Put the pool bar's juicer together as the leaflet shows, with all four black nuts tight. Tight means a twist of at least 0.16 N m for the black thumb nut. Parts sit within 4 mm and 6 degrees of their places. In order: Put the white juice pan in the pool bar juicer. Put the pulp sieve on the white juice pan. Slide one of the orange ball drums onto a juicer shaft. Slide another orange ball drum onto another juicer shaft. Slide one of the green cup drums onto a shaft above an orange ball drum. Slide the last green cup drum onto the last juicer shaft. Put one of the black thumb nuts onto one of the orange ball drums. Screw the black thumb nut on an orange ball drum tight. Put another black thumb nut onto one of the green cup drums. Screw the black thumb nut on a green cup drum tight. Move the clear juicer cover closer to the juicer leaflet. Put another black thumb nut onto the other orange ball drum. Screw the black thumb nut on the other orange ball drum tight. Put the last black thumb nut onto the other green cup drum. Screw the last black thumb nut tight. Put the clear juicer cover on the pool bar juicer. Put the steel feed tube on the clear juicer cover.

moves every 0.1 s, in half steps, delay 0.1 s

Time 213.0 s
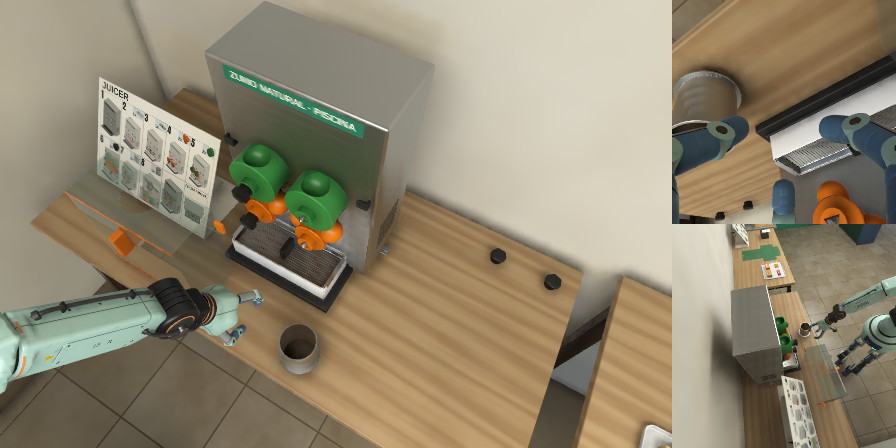C557 R456726344529589535502463593057t500463647i532518646m468518646e390615274

B508475500
B509473499
B510473499
B511470499
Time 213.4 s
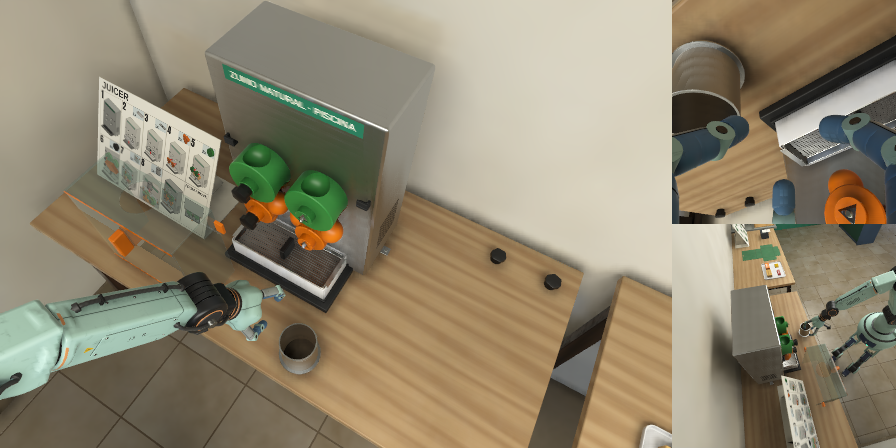C557 R467726346529589535502463593057t500463647i532518646m468518646e401615276

B511469500
B512467500
B512466499
B512465499
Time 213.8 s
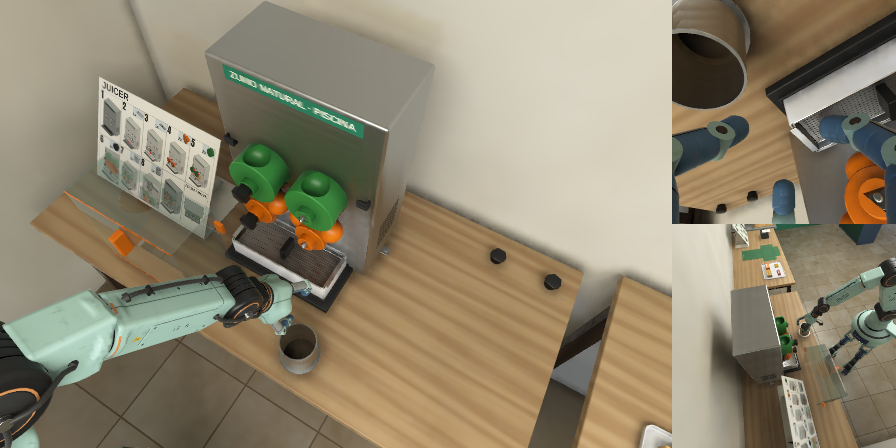C557 R482726349529589534502463593057t500463647i532518646m468518646e416615280

B513464500
B513463500
B514462499
B514461499
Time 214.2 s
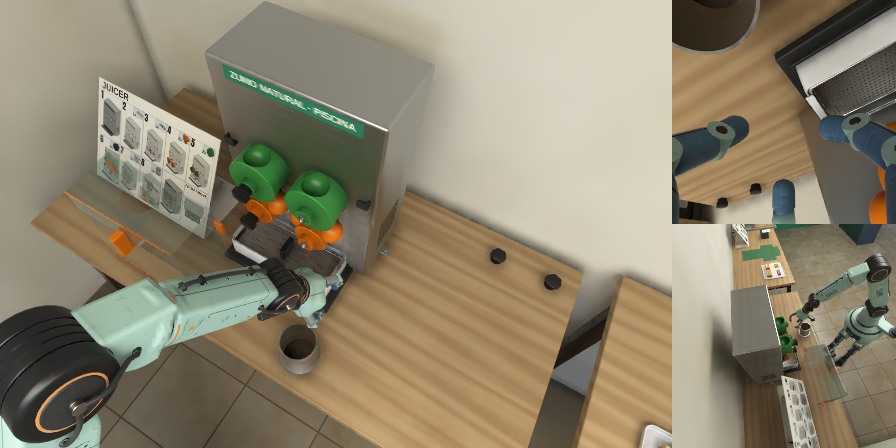C557 R498726353529589534502463593057t500463647i532518646m468518646e432615283

B514460499
B514460499
B514461499
B514461500
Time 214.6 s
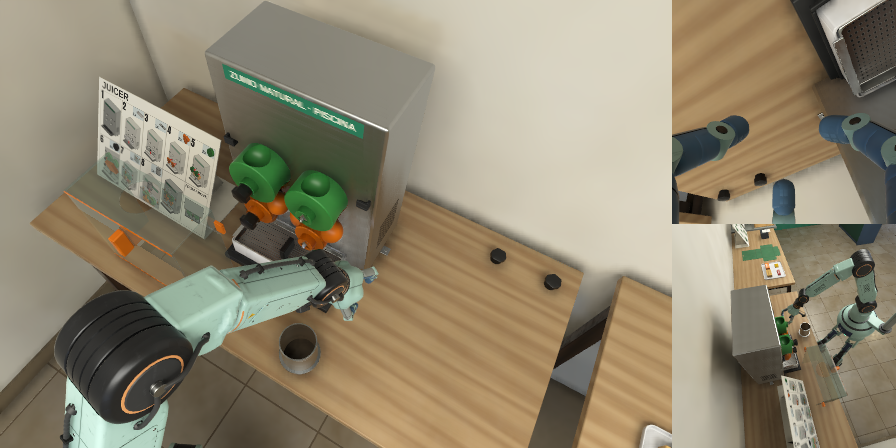C557 R519726357529589534502463593057t500463647i532518646m468518646e455615288

B514461500
B514462499
B514461499
B513461499
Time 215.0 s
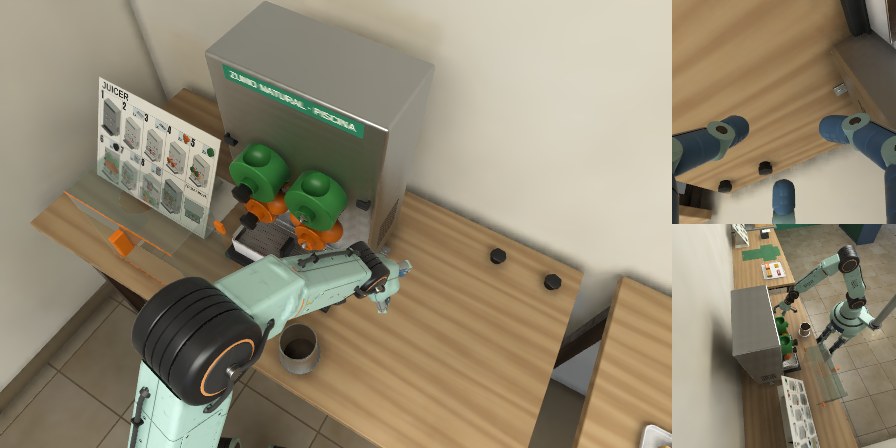C557 R535726361529589534503463593057t500463647i532518646m468518646e468615291

B513462499
B513464500
B513465500
B512466499
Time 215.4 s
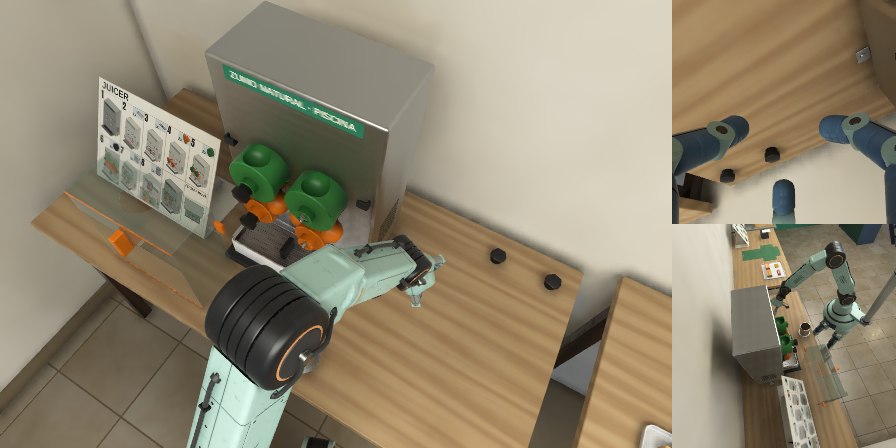C557 R552726364529589534503463593057t500463647i532518646m468518646e486615295

B512466499
B512467500
B511469500
B510471499
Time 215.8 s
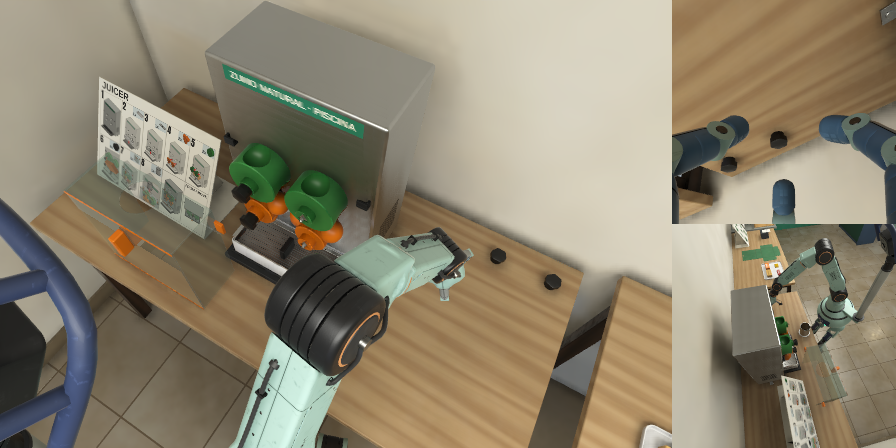C557 R568726367529589534503463593057t500463647i532518646m468518646e501615298

B509473499
B509475500
B509477500
B508479499
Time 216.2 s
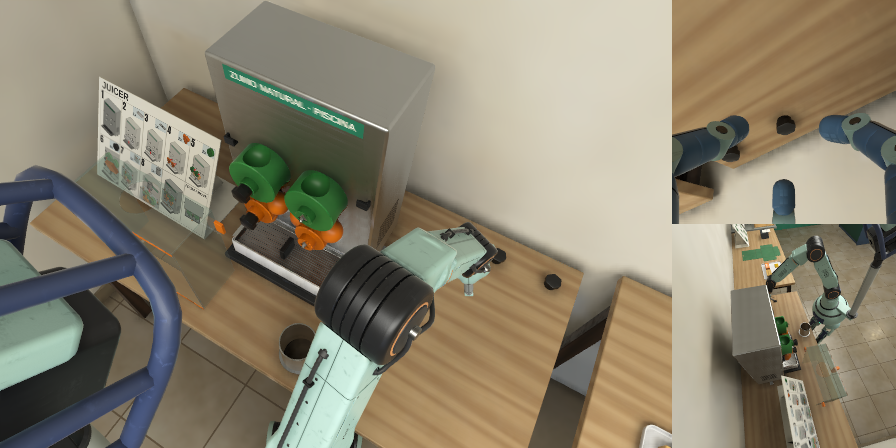C557 R581726370529589534503463593057t500463647i532518646m468518646e514615301

B507481499
B506483500
B505485500
B504487500
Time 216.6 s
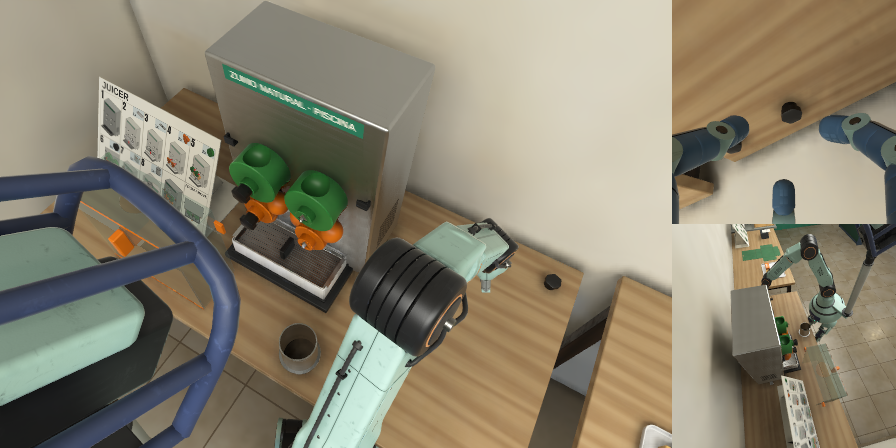C557 R590726372529589534503463593057t500463647i532518646m468518646e523615303

B504489500
B503491500
B502494500
hold
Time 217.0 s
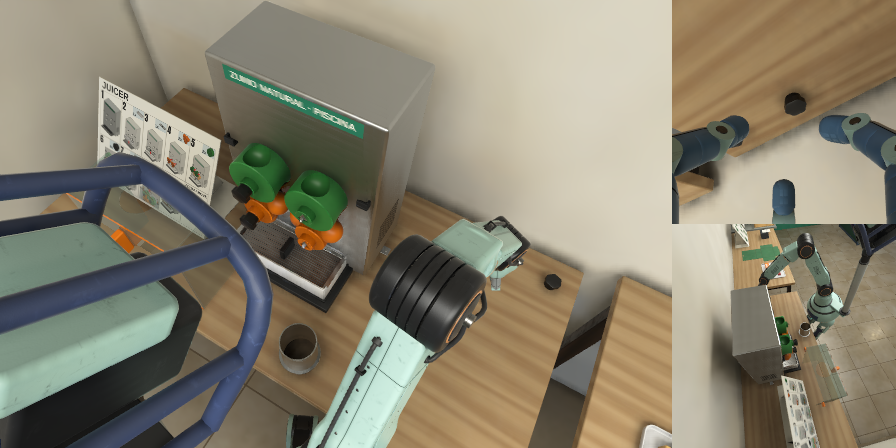C557 R595726373529589534503464593057t500463647i532518646m468518646e528615304

hold
hold
hold
hold
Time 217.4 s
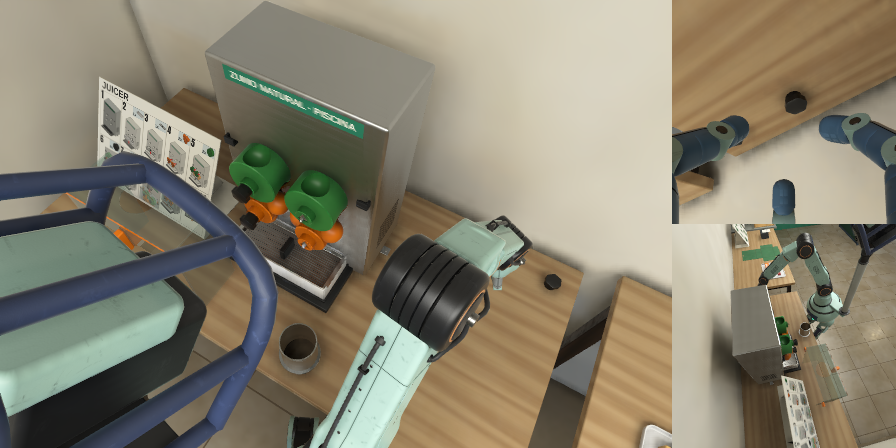C557 R596726373529589534503463593057t500463647i532518646m468518646e529615304

R513512515491490505500
R526524530482482510500
R532530538479478513500
R531528536481478511500
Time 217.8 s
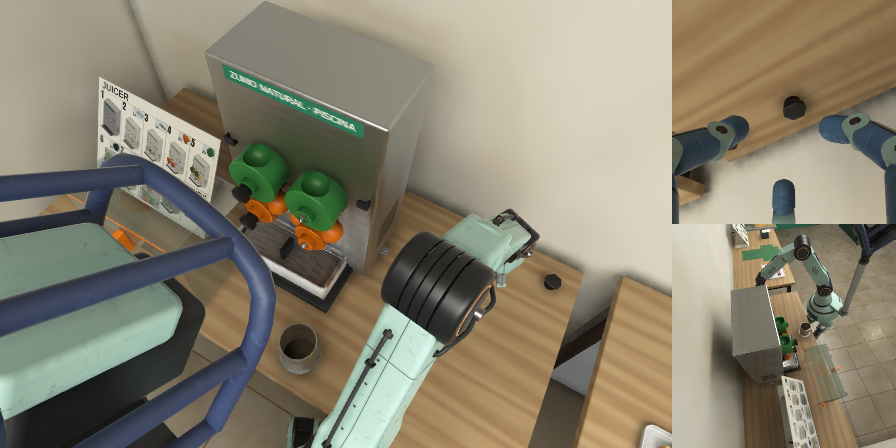C557 R598729376524592530498470595057t500463647i532518646m468518646e533619308

R530526535481476511500
R531528536481476511500
R532530538482476510500
R532530538484476509500
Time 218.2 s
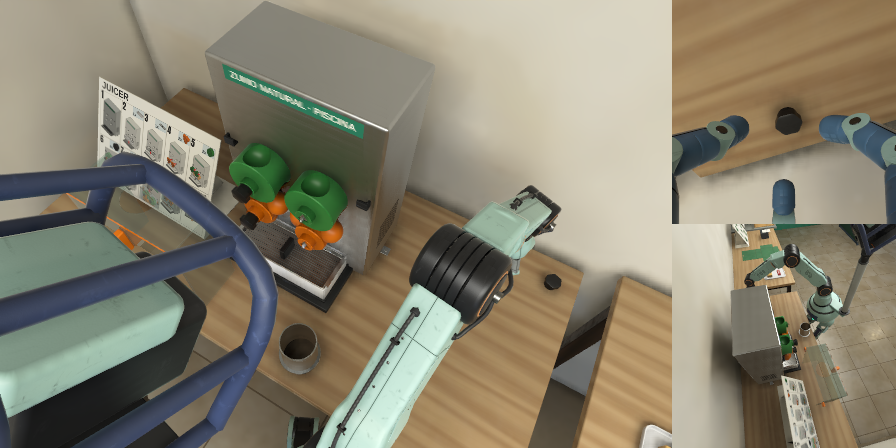C557 R605735384510598518482484597057t500463647i532518646m468518646e544632318

R531530539484476509500
R532532541484474506500
R534538542487474503500
R531546539489476502500
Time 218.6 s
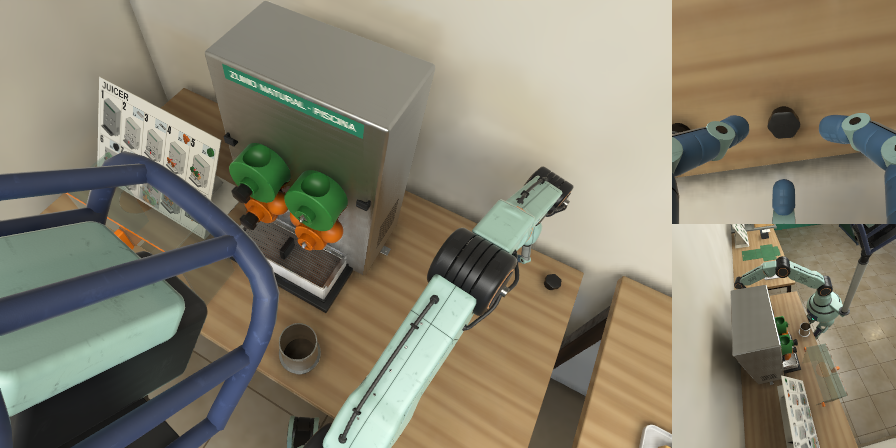C557 R611742392502600506464495593057t500463647i532518646m468518646e555651328

R521556524493484501500
R509560511
R504536505
R501512502
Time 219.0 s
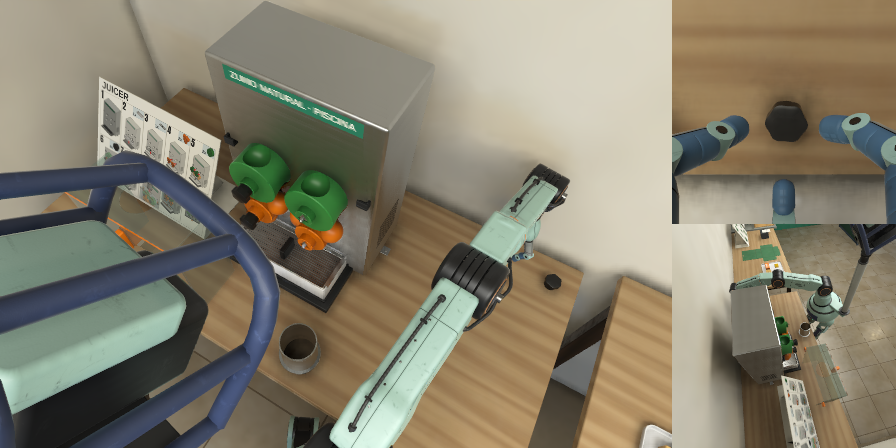C557 R616755398500600500452500588057t500463647i532518646m468518646e561673334

hold
hold
hold
R498518501500508500500
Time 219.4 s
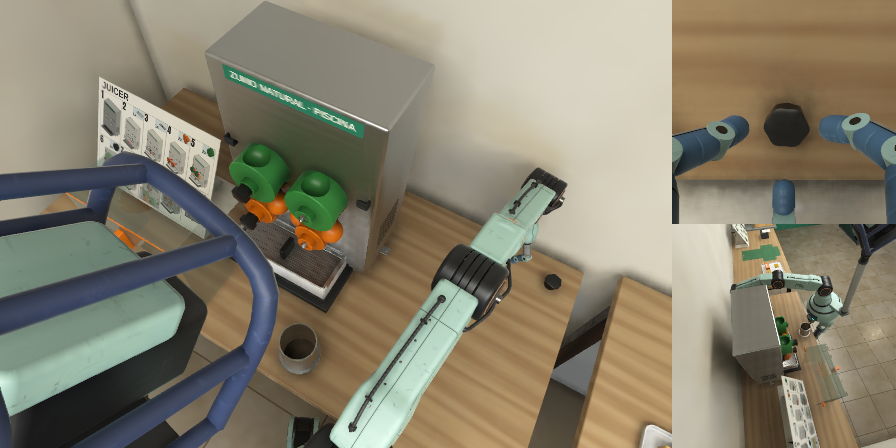C557 R616756398500600500453500588057t500463647i532518646m468518646e560672334

R497536503500514500500
R497536503500510500500
R497530500
R500526500500502500500
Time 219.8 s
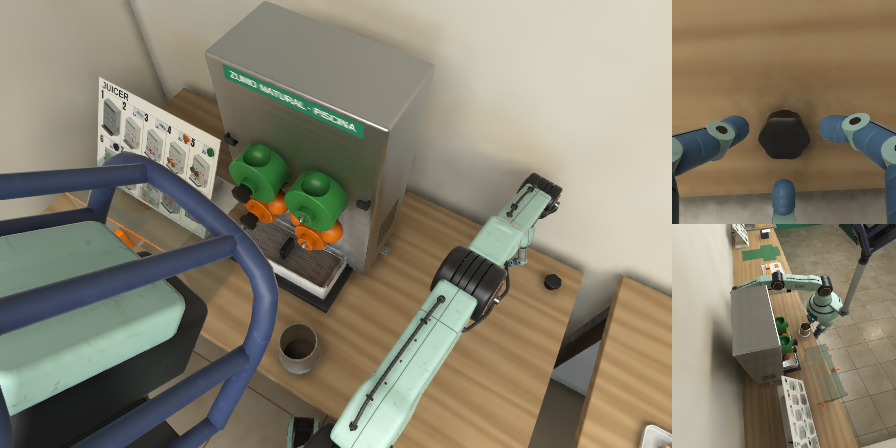C557 R615761398500600500459500591057t500463647i532518646m468518646e561676334

R500524500
R500516500
hold
hold
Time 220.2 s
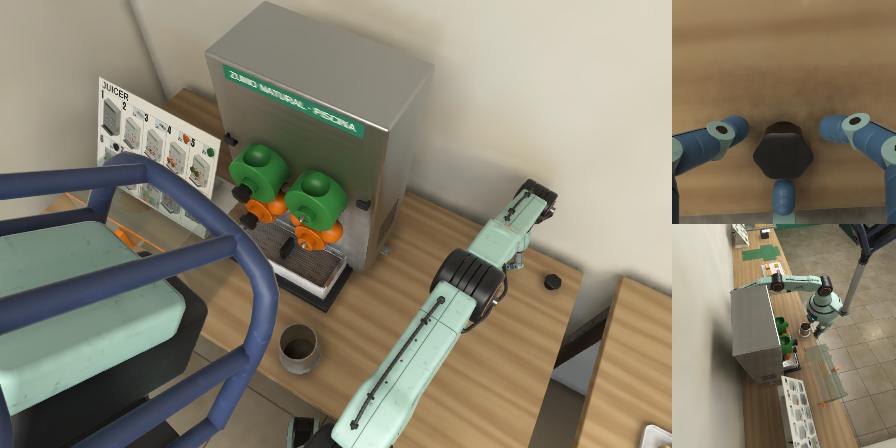C557 R615766398500600500460500591057t500463647i532518646m468518646e561678335

hold
Rt500512500i490494500m510494500
hold
Rt500512500i490494500m510494500
Rt500504499i496498499m504498499
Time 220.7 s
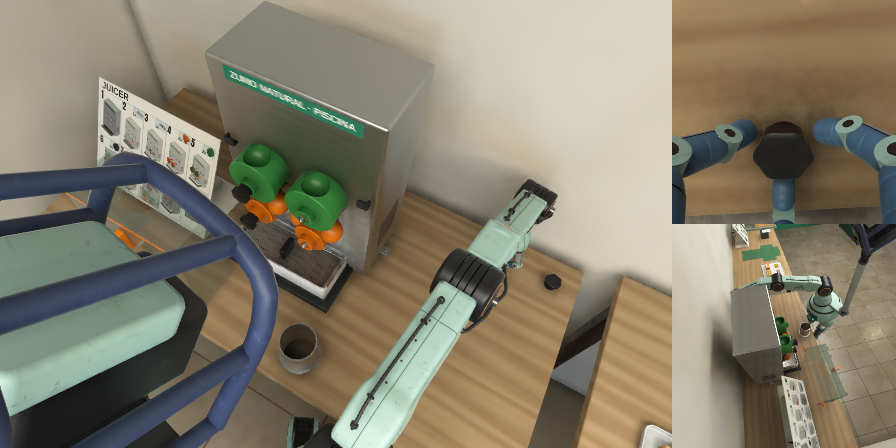C557 R615766398500600500460500591042t500472647i526515647m474514647e561678335

Rt500512495i485492493m515492493
Rt500521489i473485484m526485484
Rt500526486i468481478m532481478
Ri469482479
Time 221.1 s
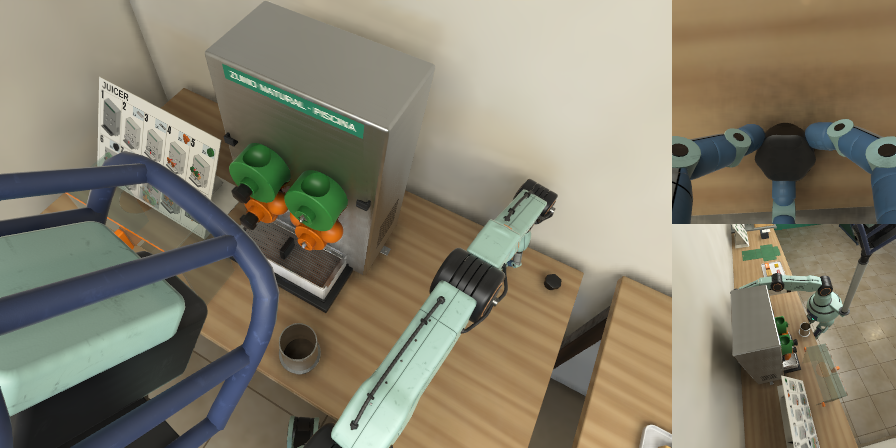C557 R615766398500600500460500591034t500476646i522513646m478513646e561678335

Ri469482480
hold
hold
R489458502503496500500
R476422502507490499500
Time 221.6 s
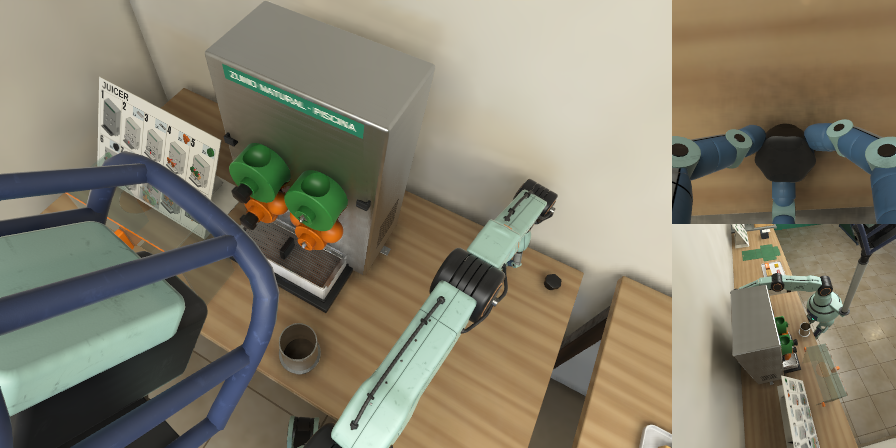C557 R615766398500600500460500591033t500477645i522512645m478512645e561678335

R452426502513482497500
R436454502516478497500
R454478502510486499500
R484494500
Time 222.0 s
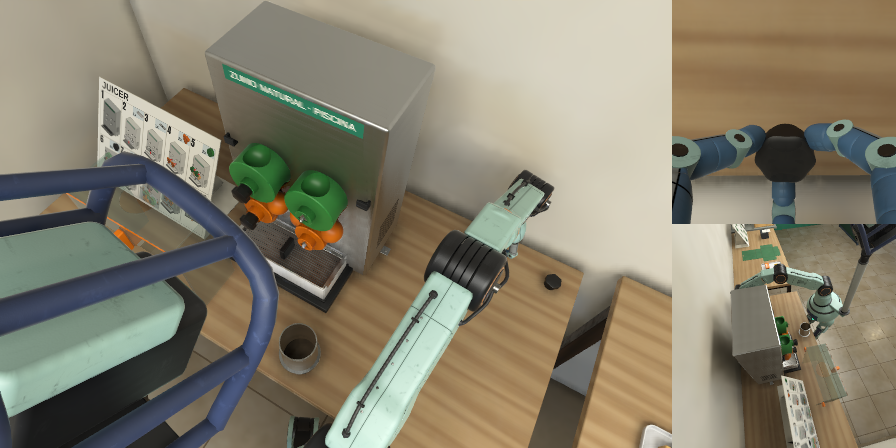C557 R604752399502599510448492585033t500477645i522513645m478512645e552654331

hold
hold
B499501500
B493503500
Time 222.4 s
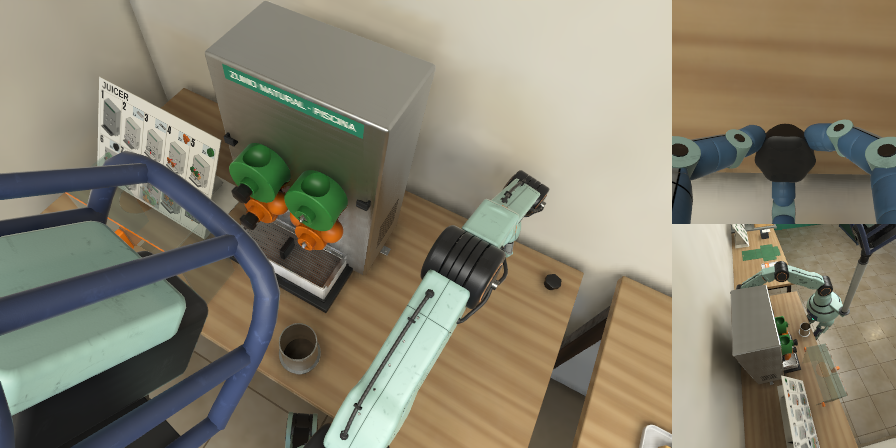C557 R604752399501599510448492585033t500477645i522513645m478512645e552654331

B481507500
B468511500
B456516500
R499496496502500499500 B449518500
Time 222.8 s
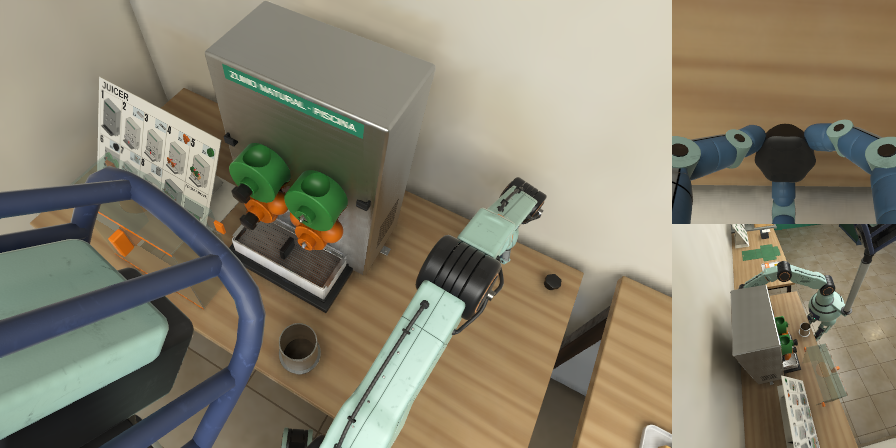C557 R600752392501600510448492585033t500477645i522513645m478512645e549654324

R499498498 B446520500
B446520499
B450518499
B456516500
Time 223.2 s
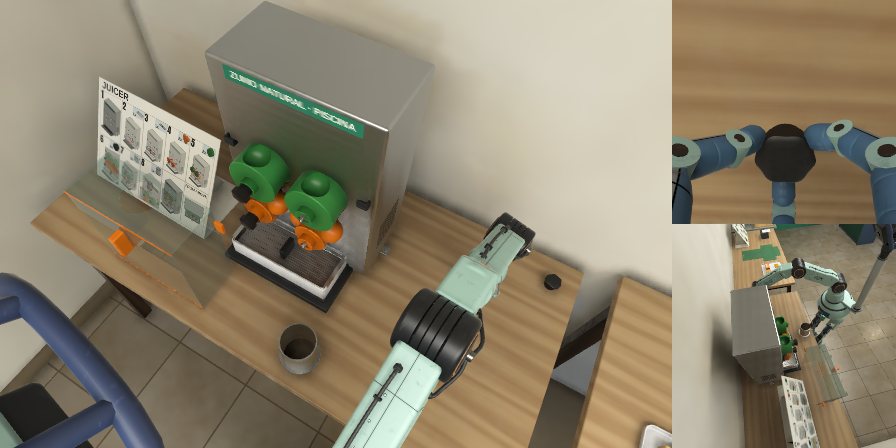C557 R589751370501599510448492585033t500477645i522513645m478512645e537654302

B466512500
B478508500
B492503500
hold
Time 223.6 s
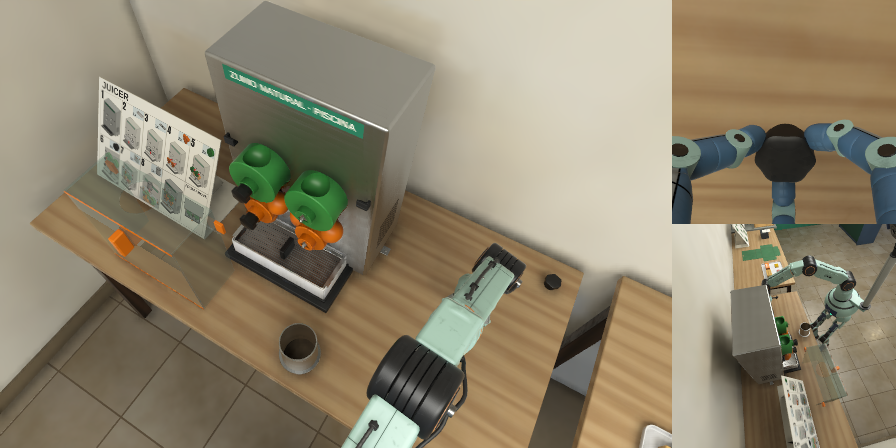C557 R581751354502599511448492585033t500477645i522513645m478512645e529654287

hold
hold
hold
hold
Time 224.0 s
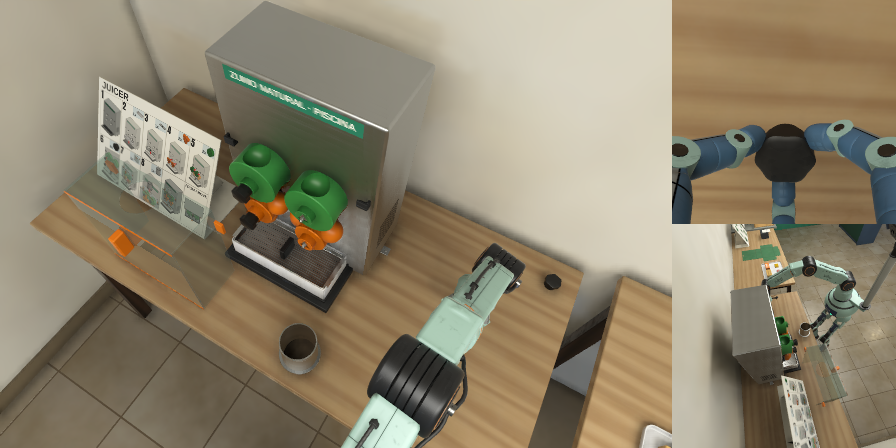C557 R581752355501599510448492585033t500477645i522513645m478512645e529654287

Ri470483481m532483479
hold
hold
R469492503509490495500
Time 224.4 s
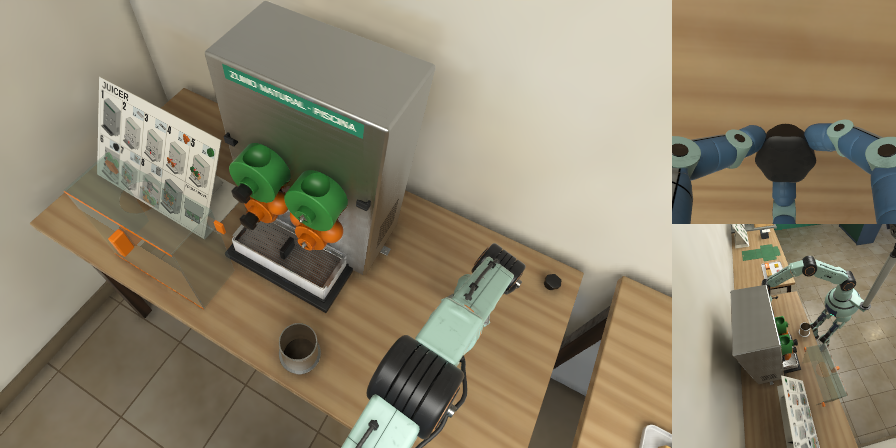C557 R581752355501599510448492585033t500477645i522513645m478513645e529654287

R436482505519478489500
R423478503522476486500
R426480503521476485500
R430482505520476483500
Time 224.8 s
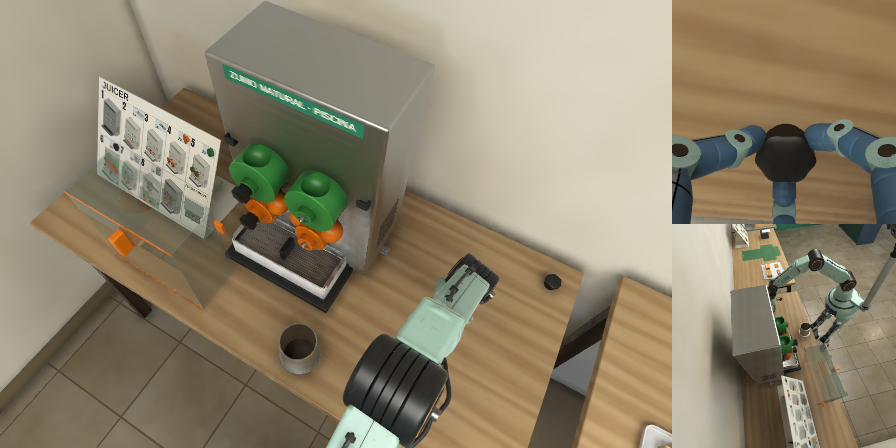C557 R566747356509596526433486573033t500477645i522513645m478513645e518638282

R430482505518478482500
R432482503519480479500
R434482503516480479500
R433482505515478477500
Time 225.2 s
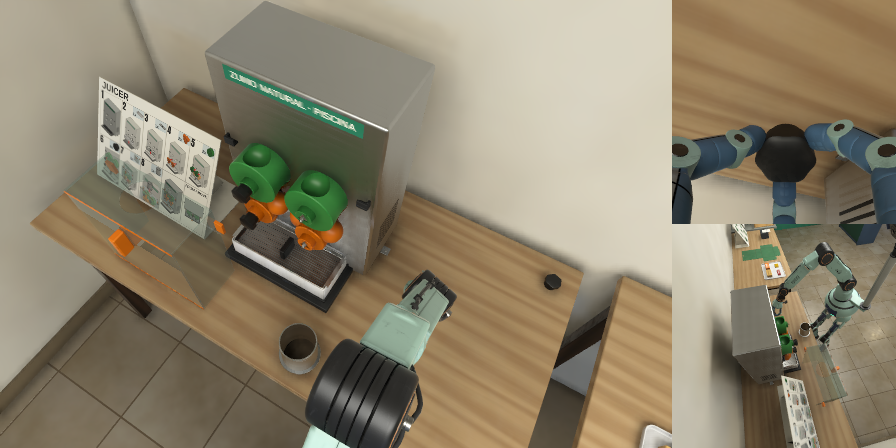C557 R553744357517590540422488561033t500477645i522513645m478513645e510629278

R436482505515480477500
R436484505515480474500
R436484505515480474500
R434484506512480474500
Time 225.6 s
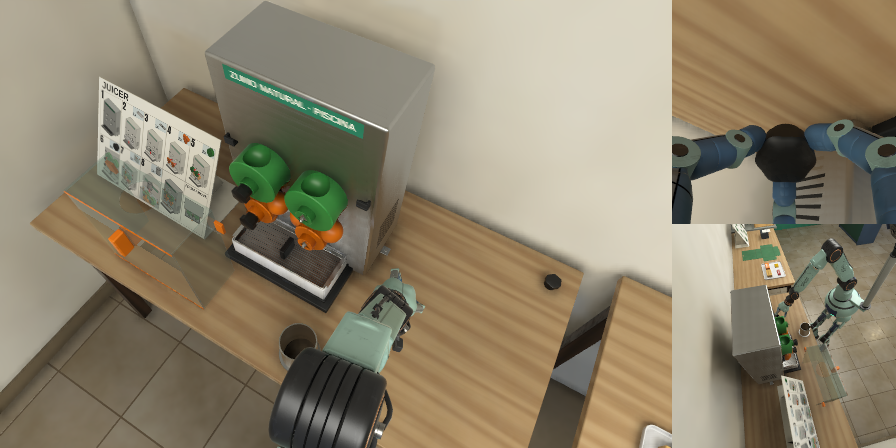C557 R539740358527581553412498547033t500477645i522513645m478513645e500623274

R437484507511482472500
R439484505511482470500
R439484505511480470500
R439484505509482471500
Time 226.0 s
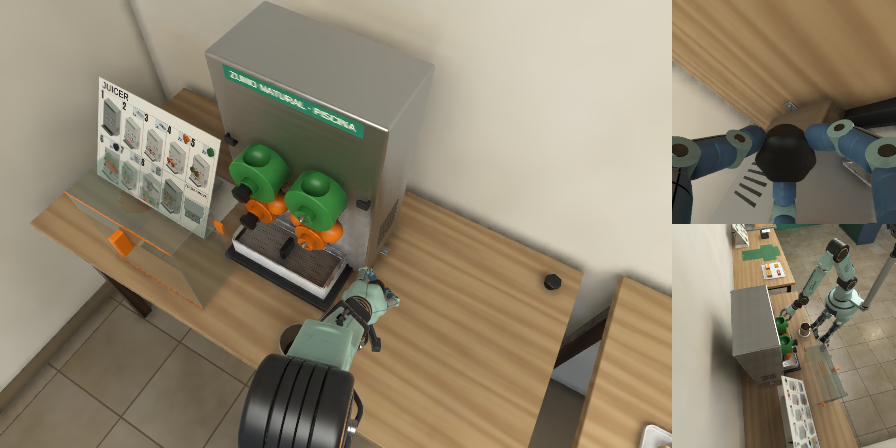C557 R526736360535569563408515535033t500477645i522513645m478513645e493620273

R441486505511484470500
R443486504511484470500
R441486505510484468500
R441486505508486467500
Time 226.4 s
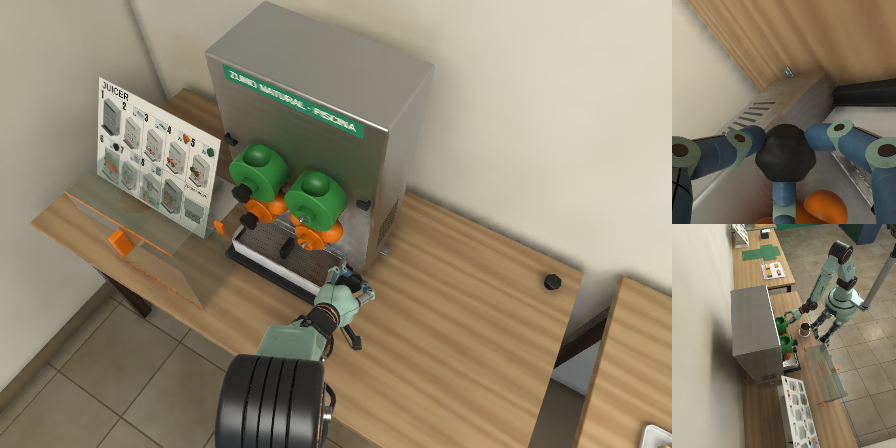C557 R511731361542553574411538524033t500477645i522513645m478513645e484620274

R441486505508486467500
R443486507508486467500
R444488506508490467500
R444488506510490465500
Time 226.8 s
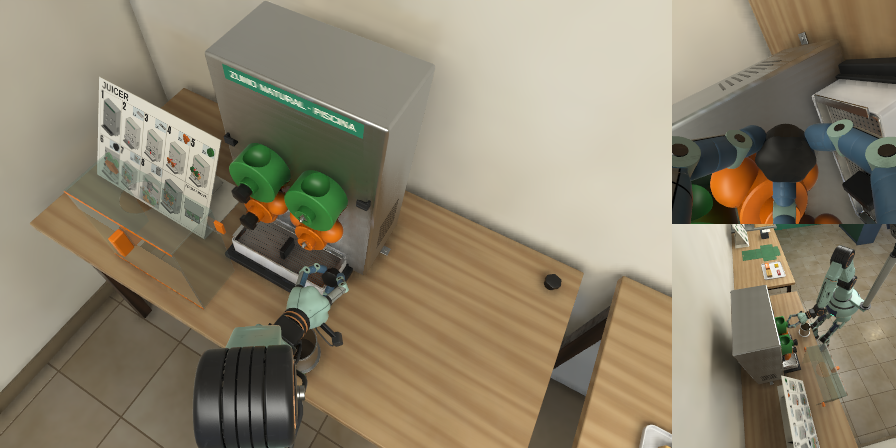C557 R500728362546539580420556519033t500477645i522513645m478513645e479623277

R446488504510492465500
R446488504511494464500t500524488i469483481m532481479
R446488507511494464500
R446488507513496466500
